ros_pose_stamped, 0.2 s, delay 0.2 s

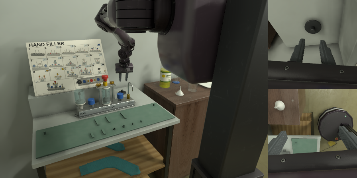R 421 -332 362, -1 0 -100, -96 -26 1, 110. L 703 99 127, 37 -3 -93, 10 100 0, 30. Camera -404 382 531, 88 -28 -39, -31 -95 1
right_pose: {position: {x: 0.4205, y: -0.3325, z: 0.3622}, orientation: {x: 0.795, y: -0.607, z: -0.004, w: 0.001}}
right_gripper: {position: 0.1100}
left_pose: {position: {x: 0.7025, y: 0.0987, z: 0.1267}, orientation: {x: 0.049, y: 0.980, z: -0.007, w: 0.191}}
left_gripper: {position: 0.0304}

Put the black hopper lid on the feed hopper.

right_pose: {position: {x: 0.4199, y: -0.3323, z: 0.3623}, orientation: {x: 0.795, y: -0.607, z: -0.004, w: 0.001}}
left_pose: {position: {x: 0.7421, y: 0.0974, z: 0.0682}, orientation: {x: 0.086, y: 0.949, z: -0.026, w: 0.302}}
